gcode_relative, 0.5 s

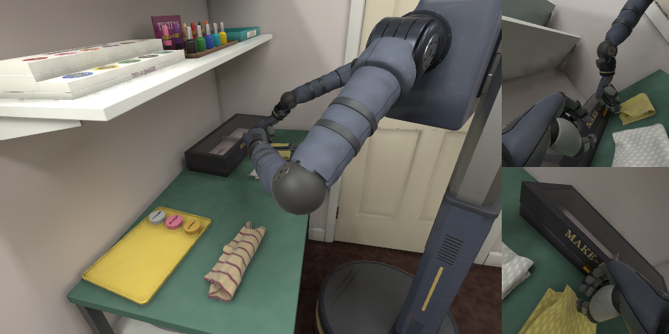R 631 19 506, 0 0 -100, 85 53 0, 13, tips 15 33 124, 21 61 125, 4 60 126, -12 61 121, -27 63 110. L 498 191 592, 50 -40 -77, -59 49 -64, 21, tips 15 -29 124, 21 -64 125, 4 -65 125, -13 -65 122, -28 -66 110. Base. Camera -128 812 1021, 64 -59 -50, -70 -71 -6

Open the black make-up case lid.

T1 G91 G1 X-13.8 Y-8.2 Z31.7 A2.8 B-4.9 C-0.2 S12.9
T1 M100 (middle) 0.0 -0.9 0.2
T2 G91 G1 X0.0 Y0.0 Z0.0 A0.0 B0.0 C0.0 S20.9
